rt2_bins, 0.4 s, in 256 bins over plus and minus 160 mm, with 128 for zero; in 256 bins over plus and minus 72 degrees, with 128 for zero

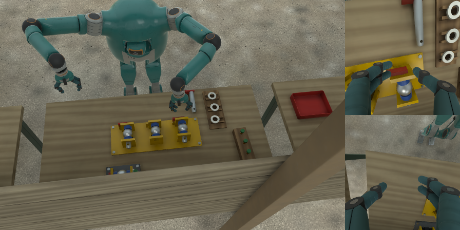R 424 -373 205, 0 0 -100, -19 98 0, 66, tips 0 -42 146, 12 41 147, -12 41 147. L 557 207 125, 0 12 -99, 21 97 12, 44, tips 0 31 145, 12 -29 147, -12 -32 146. Base. Camera 1388 30 1558, -48 8 -87, 12 99 2

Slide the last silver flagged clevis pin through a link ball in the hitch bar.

0 128 128 128 128 128 128 122 128 128 128 128 128 128 128 128 128 52 179 115 120 128 141 162 128 128 128 128 128 128 128 128 128 128 128 128
